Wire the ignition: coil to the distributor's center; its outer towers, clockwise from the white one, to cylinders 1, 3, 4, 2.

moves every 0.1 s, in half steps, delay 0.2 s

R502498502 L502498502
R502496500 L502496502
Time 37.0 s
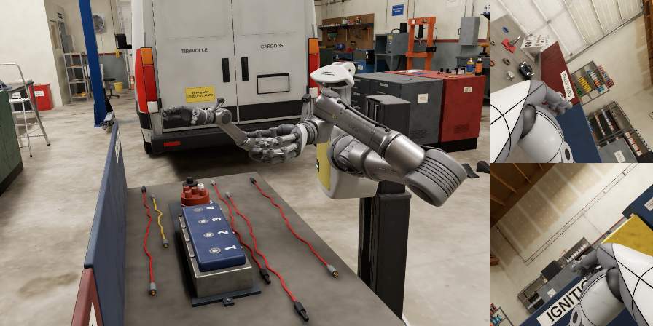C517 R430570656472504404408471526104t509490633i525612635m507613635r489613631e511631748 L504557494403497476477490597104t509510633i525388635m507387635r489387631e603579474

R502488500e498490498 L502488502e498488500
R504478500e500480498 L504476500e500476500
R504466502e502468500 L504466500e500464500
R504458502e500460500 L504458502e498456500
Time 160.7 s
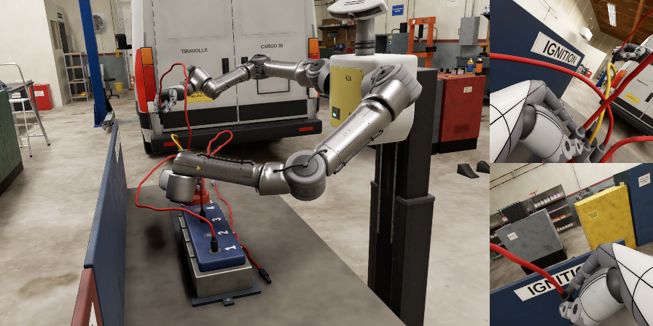C517 R416560641486555418401500517004t516537634i517564636m507548568r489547560e517530736 L444607574534538586590513458004t516464634i518436635m507451567r488453560e534583500

Rt507519493 Lt494479492
Rt507519494 Lt494479492
Rt507519494 Lt494479492
Rt507519494 Lt494479492
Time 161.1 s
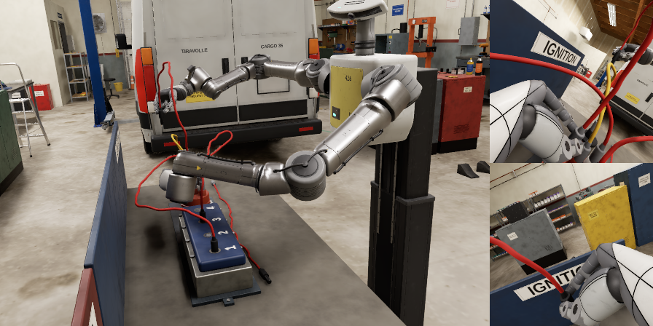C517 R416560641486555418401500517003t516537634i517564636m507548568r489547560e517530736 L444607574534538586590513458004t516464634i518436635m507451567r488453560e534583500

Rt507519493 Lt494479493
Rt507519493 Lt494479493
Rt507519493 Lt494479493
Rt507519493 Lt494479492
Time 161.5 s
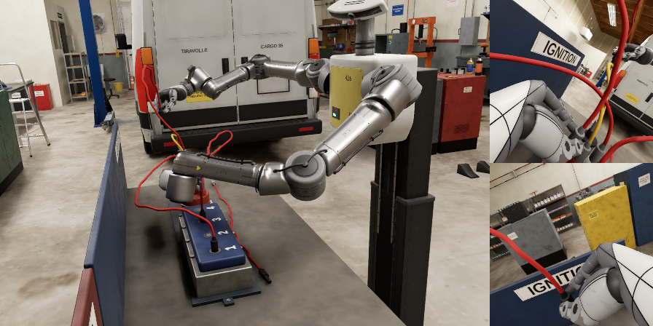C517 R416560641486555418401500517003t516537634i517564636m507548568r489547560e517530736 L444607574534538586590513458004t516464634i518436635m507451567r488453560e534583500

Rt507519493 Lt494479492
Rt507519493 Lt494479492
Rt507519493 Lt494479492
Rt507519493 Lt494479492
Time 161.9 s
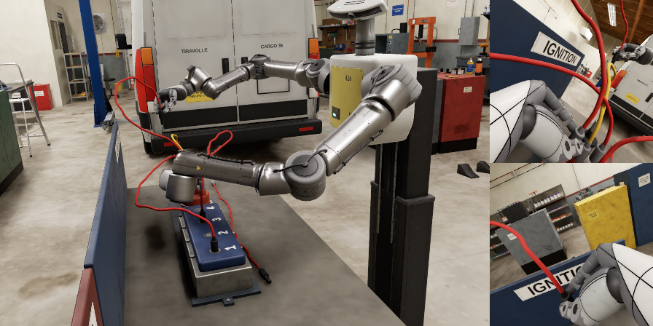C517 R416560641486555418401500517003t516537634i517565636m507548568r489547560e517530736 L444607574534538586590513458004t516464634i518436635m507451567r488453560e534583500

Rt507518493 Lt494479493
Rt507518493 Lt494479493
Rt507518494 Lt494479493
Rt507519494 Lt494479492
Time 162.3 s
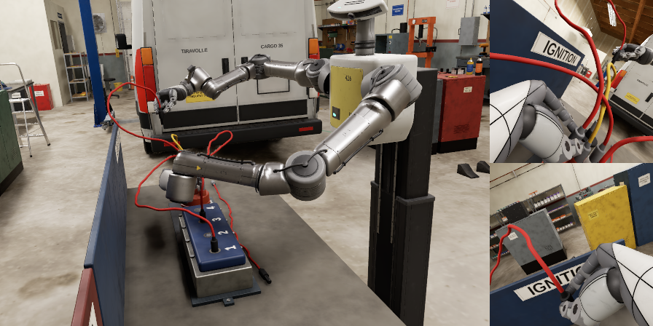C517 R416560641486555418401500517003t516537634i517565636m507548568r489547560e517530736 L444607574534538586590513458004t516464634i518436635m507451567r488453560e534583500

Rt507519494 Lt494479492
Rt507519494 Lt494479492
Rt507519493 Lt494479492
Rt507519493 Lt494479492
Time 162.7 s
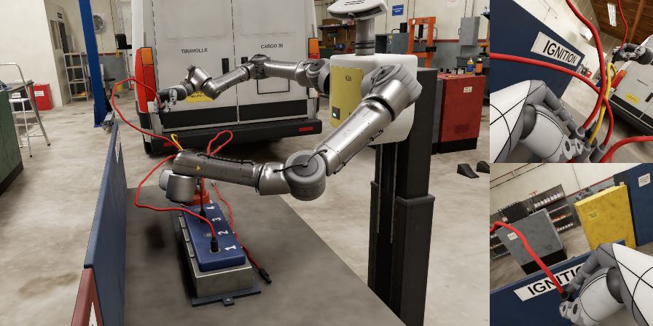C517 R416560641486555418401500517003t516537634i517565636m507548568r489547560e517530736 L444607574534538586590513458004t516464634i518436635m507451567r488453560e534583500

Rt507519493 Lt494479492
Rt507518493 Lt494479493
Rt507518493 Lt494479493
Rt507518493 Lt494479493
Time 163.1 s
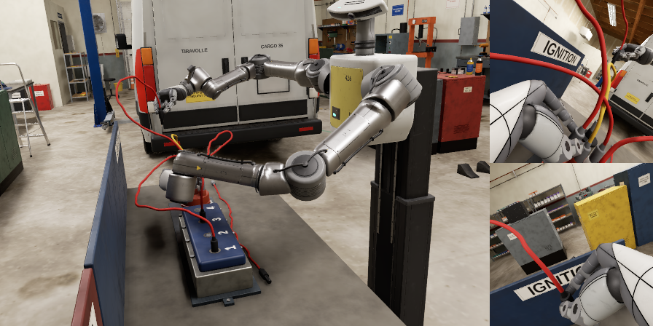C517 R416560641486555418401500517003t516537634i517565636m507548568r489547560e517530736 L444607574534538586590513458004t516464634i518436635m507451567r488453560e534583500

Rt507518494 Lt494479492
Rt507518494 Lt494479492
Rt507518494 Lt494479492
Rt507519494 Lt494479492
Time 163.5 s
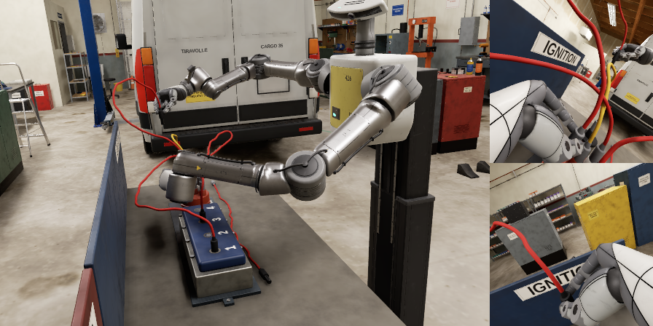C517 R416560641486555418401500517003t516537634i517565636m507548568r489547560e517530736 L444607574534538586590513458004t516464634i518436635m507451567r488453560e534583500

Rt507519494 Lt494479492
Rt507519494 Lt494479492
Rt508519493 Lt494479493
Rt508519493 L502500498498500498500t494479493
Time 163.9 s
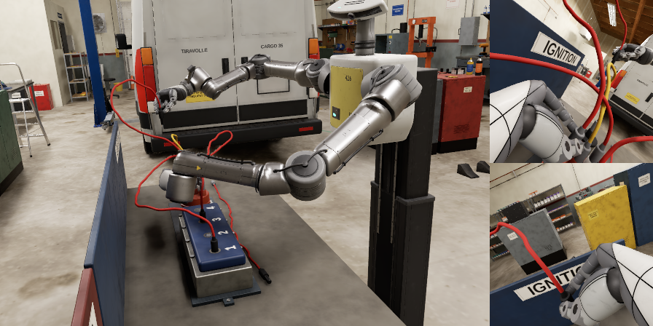C517 R416560641486555418401500517003t516537634i517565636m507548568r489547560e517530736 L444607574534538586590513458004t516464634i518436635m507451567r488453560e534583500

Rt508518493 L502502498494500494500t494479493
Rt508518493 L502504498491500491500t494479492
Rt508518494 L502504498491500489500t494479492
Rt508518494 L502504496493500491500t494479492
Rt508518494 L502504496494500496500t494479492
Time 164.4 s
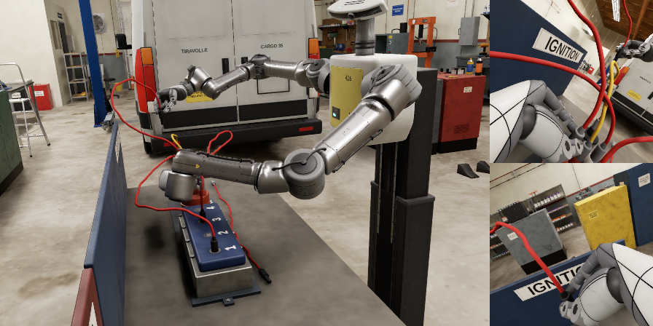C517 R416560641486555418401500517003t516537634i517565636m507548568r489547560e517530736 L444607574536539585590509458004t516464634i518436635m507451567r488453560e534582500

Rt508518494 L502504498496500498500t494479492
Rt508519494 L502506500t494479492
Rt508519494 L504508500t494479493
Rt508519494 L504510498t494479493
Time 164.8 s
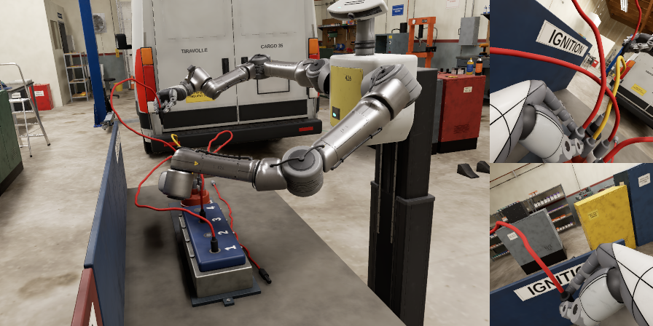C517 R416560641486555418401500517003t516537634i517565636m507548568r489547560e517530736 L444609573538541583591502458004t516464634i518436635m507451567r488453560e533580500

Rt508518493 L504506498494500504500t494479493
Rt508518493 L506502500481500509500t494479492e497480488
Rt508518493 L506504500479500510500t495475490i503522491
Rt508518494 L504512500487500507500t495471488i503526488
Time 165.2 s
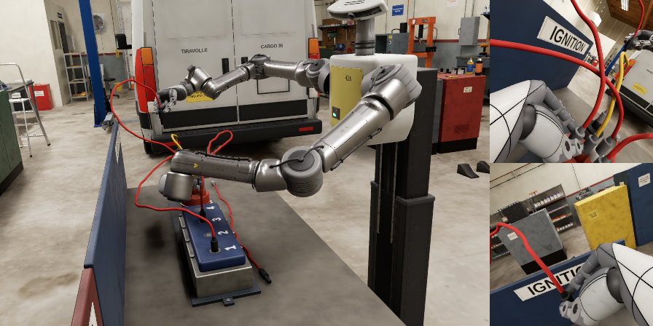C517 R416560641486555418401500517003t516537634i517565636m507548568r489547560e517530736 L444611573538542583590502457004t516464634i518436635m507451567r488453560e532580501

Rt508518494 L500518498t496468486i503529486
R500498498t508518494 L500522500t497464483i502532483
Rt508518494 L500520500t498461481i503535481
Rt508518494 L502520500t505460480i506537479
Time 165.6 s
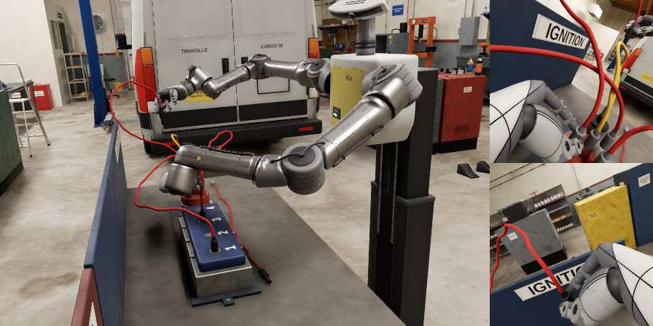C517 R417560641486555418401500517003t516537634i517565636m507548568r489547560e517530736 L444612573535552578590502457003t516463634i521436635m507451567r488453560e532578499

Rt508518494 Lt505460480
Rt508519494 Lt505460480
Rt508519494 Lt505460479
Rt508518494 Lt505460479
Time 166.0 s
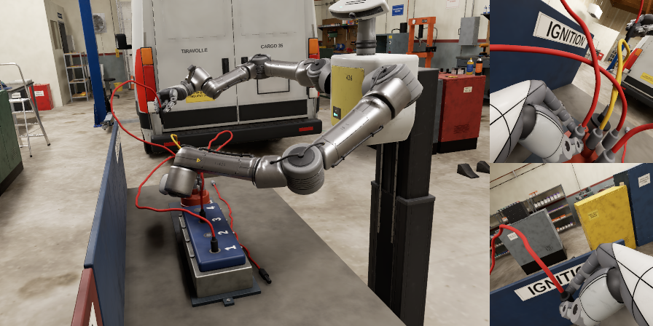C517 R416560641486555418401500517003t516537634i517565636m507548568r489547560e516530736 L444614574535552578590502457003t516463634i518437635m507451567r488453560e532579500

Rt508518493 Lt505460480
Rt508518493 Lt505460480
Rt508518493 L502510500t505460480
Rt508518494 L502506500t505460480
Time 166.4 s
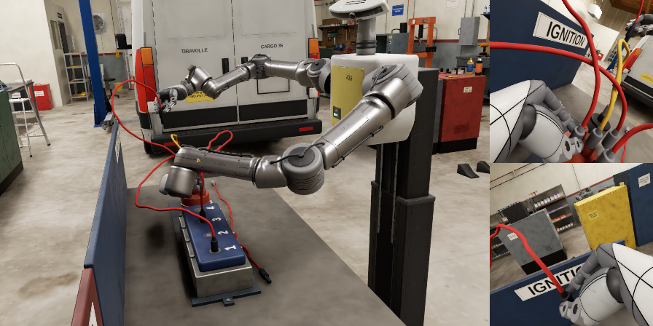C517 R416560641486555418401500517003t516537634i517565636m507548568r489547560e516530736 L444614573535552578590503457003t516463634i518437635m507451567r488453560e532579500

Rt508518494 L502502500t505460480
Rt508518494 L502500498t505460480
Rt508518494 L504498498t505460479
Rt508518494 L504494498t505460479
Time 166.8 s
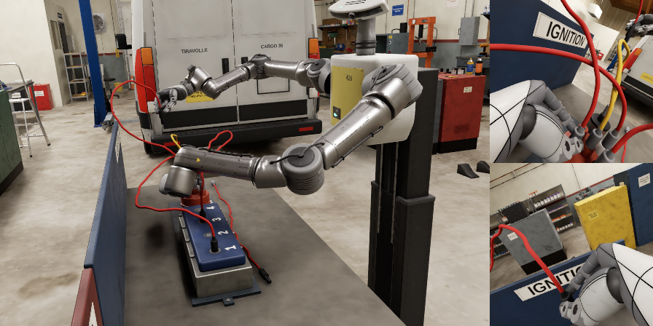C517 R416560641486555418401500517003t516537633i517565636m507548568r489547560e516530736 L444614574536552578590502457003t516463634i518437635m507451567r488453560e532579499

Rt508518494 Lt505460480
Rt508518494 Lt505460480
Rt509518494 L502494498t505460479
Rt509518494 Lt505460479
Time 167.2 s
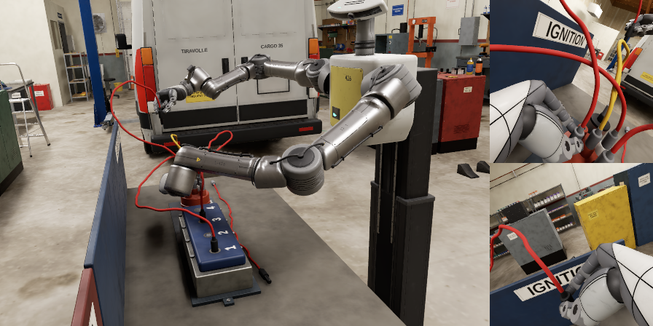C517 R416560641486555418401500517003t516537634i517565636m507548568r489547560e517530736 L444613574536552577590502457003t516463634i517437635m507451567r488453560e533579499

Rt509518494 Lt505460479
Rt509518494 Lt502478492i503520492
Rt509518494 Lt500500501i500501500
Rt509518494 Lt500501500i500499500
Rt509518494 L504496498
Rt509518494 Lt500499499i500500499
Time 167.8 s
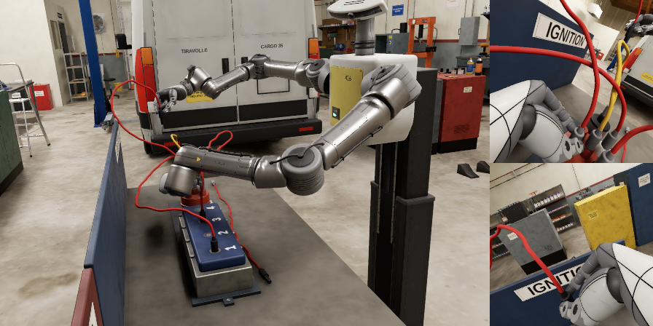C517 R416560641486555418401500517003t516537634i517565636m507548568r489547560e517530736 L444613574535552577590502457006t516465635i517436635m507451567r488453560e533578499

Rt509518494 Lt500500499i500499499
Rt509518494 Lt499504499i500496499m500500501
Rt509518494 Lt499507499i500493500m500500502r500502505
Rt509518494 Lt499505500m500502507r501503507
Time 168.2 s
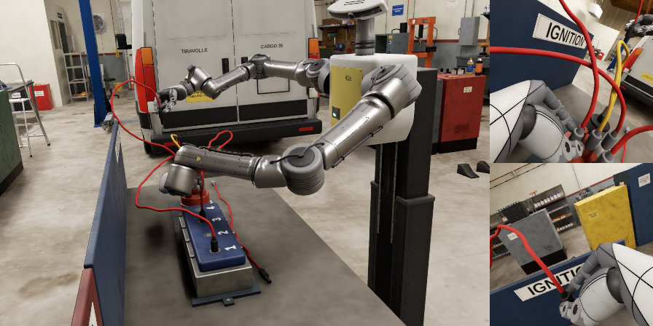C517 R416560641486555418401500517003t516537634i517565636m507548568r489547560e517530736 L444613573535553577590502457007t516466634i517434635m507451567r488453560e533578498

Rt509518494 Lt500502501i500498501m500503507r501502508
R511494487t509518494 L502494494i499501501m500502508r500501506
R523486468t509518494 L499486486m500501504r500500504
R534480442t509518494 L498476474t500499500
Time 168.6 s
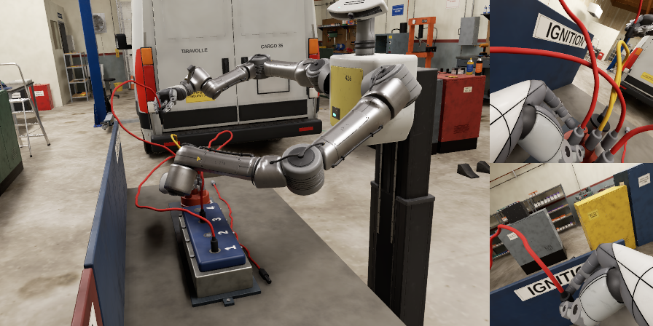C517 R416560640486555418401500517003t516537634i517565636m507548568r489547560e517530736 L444613573535553577590502457015t515472634i517427635m507454574r489456568e533578498

R546474421t509518494 L501468464m500500502
R551472408t509522492i504476490r500499500e464522471 L505460458
R554476400t510526490i505472488e455522464 L513456457m500499502
R552480398498500500500t510530487i506468485e447526454 L522450454498500500500
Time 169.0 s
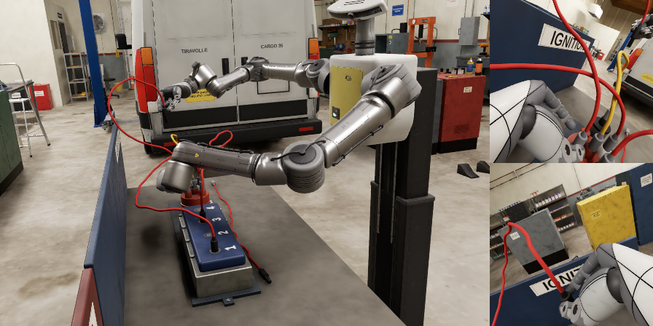C517 R423556628486555418401500517003t516537634i517565636m507548568r489547560e514533734 L443608568535553577590502457013t515471634i516428636m507455578r489456571e533576496

R552486398t510533485i506465482e442532443 L526440448496498500500m500499501
R554492400t510537482i508462480e444536440 L524428444494498502500m500499501e520454449
R557498404t511538480i509461478e447536436 L523418442490498501500
R561504408500500502500t510538480e449536432 L521412441486496503500
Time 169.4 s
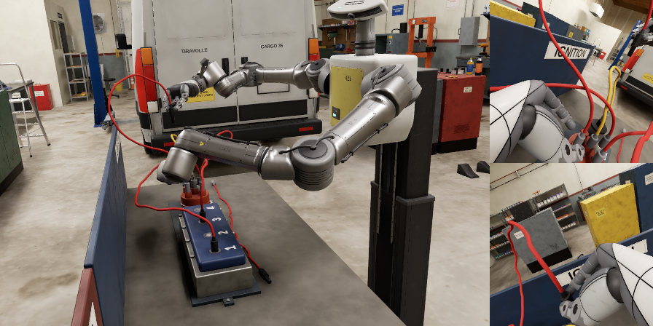C517 R432553609486555418402501517003t516537634i517564636m507548568r489546560e505538726 L446599559535554577591501458014t515471634i516428636m507454579r489456571e537571487

R563512415t510534483i508463481e453538430 L519410441484496503500
R567516417t510533484i508464481e456538424 L521410439482496503500
R571520417t509525489i506471487m500501499r500501499e458540419 L527416438478496502500
R572526417t509517494i504479492e461542411 L537428437476494504500t500502500i500497500
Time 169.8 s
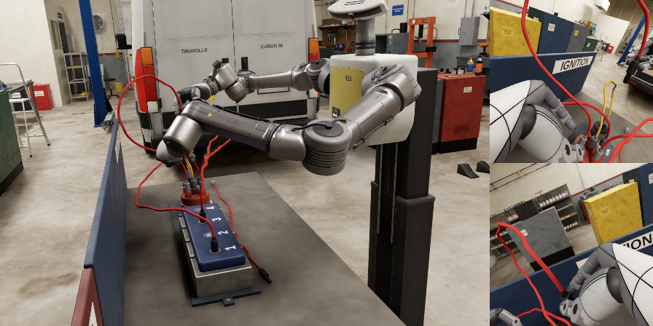C517 R446555588485555418402500518002t517538633i517565636m507548568r489546560e495545713 L450579545531563571592499461014t515471634i516429636m507453580r489456571e542558476

R574528417t509517494i504480492e465542405 L549436436472492504500t499503500
R574532423t509517494e473544408 L561448434468492504500
R571538431t509518494e483552412 L571460433465492505500t500501500
R563544443t509518494r500499501e492552423 L577472436463490505500
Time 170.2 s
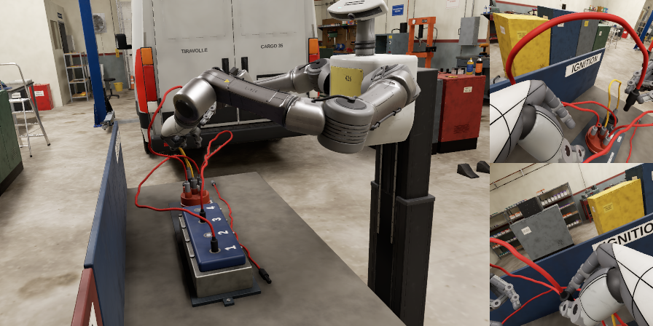C517 R459559573485555418402500518004t516537634i518565636m507549567r489547559e487553695 L457567533526574562594495466016t515472634i516427636m507453580r489456571e551543466

R552548452t509518494m500499501e497546436 L581482438462490505500
R545550463t510518493e504546450 L578496444462490505500
R538552471t510519493 L574506449462490505500
R534556479t510518494e525574464 L570516455462490503500
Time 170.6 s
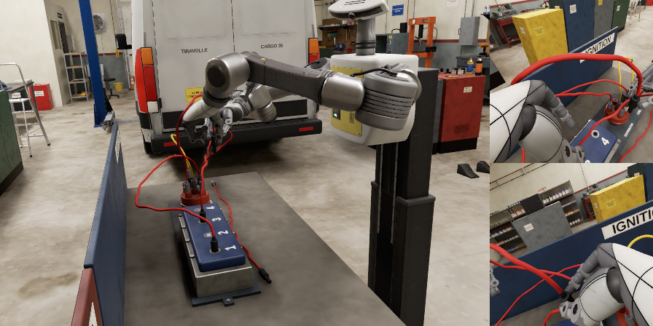C517 R472569560485555418402500517004t516537634i519564636m507549567r489547560e484564679 L472561518519589541596491475018t515473634i516426636m507453580r489456571e568531457

R529562486t510518494 L563526459464490503500
R525562490498502500500t510518494 L557536462463490505500
R521558494t510518494 L553546466462492505500
R517556493500504500500t510519494e519538491 L550554472462490503500
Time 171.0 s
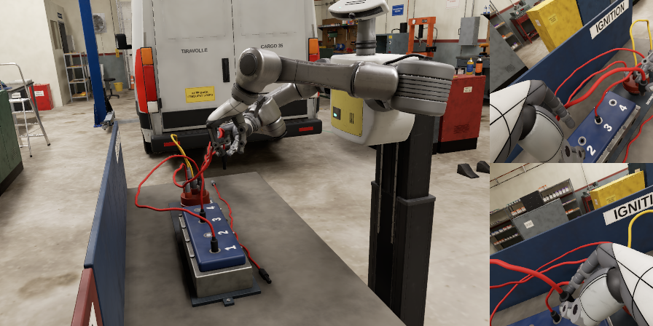C517 R480582554485555418402500518003t516537634i519564636m507548568r489546560e488577672 L488566505512598514599489487018t515473634i516426636m507453580r489456571e583524453

R510550495500504500500t510519494e517530491 L544564475462490503500
R504544494500508500500t510521492i502478491e521536488 L538570477462490505500
R500540496500510498500t510519493i502480492e531550482 L536578479462490505500
R494534496500514500500t510519494i502481493e534552477 L534584480462490505500
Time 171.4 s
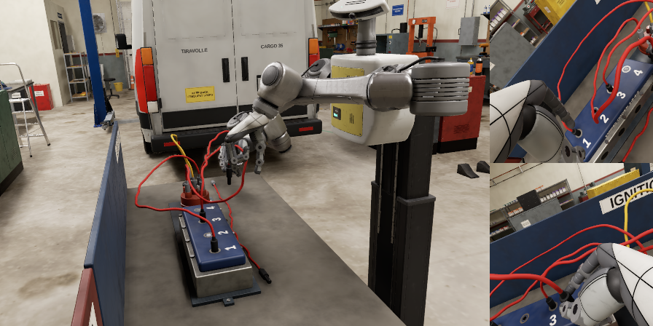C517 R482594552483555418402500520003t516537634i519564636m507548568r489546560e493586669 L497579497509599487600490497018t515473634i516426636m507453580r489456571e591525451

R484530495500520500500t510519493 L531594484462490505500
R474522494500526500500t510519493 L523598490465492505500
R462514493500530500500t510519493e528536452 L514602495470492504500
R454508495500532500500t510521493i504479492e538544447 L506600498474494504500
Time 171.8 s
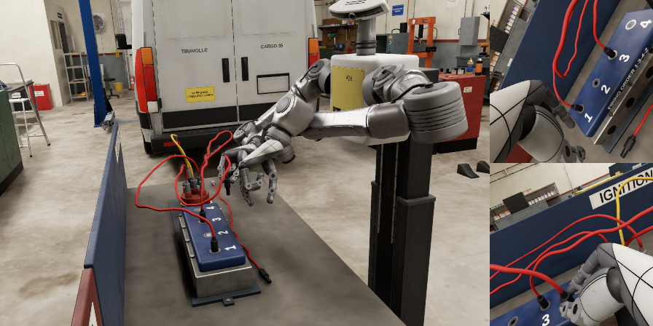C517 R479601550473555421405500532003t516537634i517564636m507548568r489546560e499596665 L504597491507592462600495507018t515473634i516426636m507453580r489456571e590536450

R450508494500532500500t510520493e540542445 L502596502478494502500
R450508494500530500500t510524490i505475489e528526448 L502586504484496503500
R448510492500526502500t510528488i505470486 L500576504488498503500
R450510492498522502500t510527489i505472488 L500564504492498501500
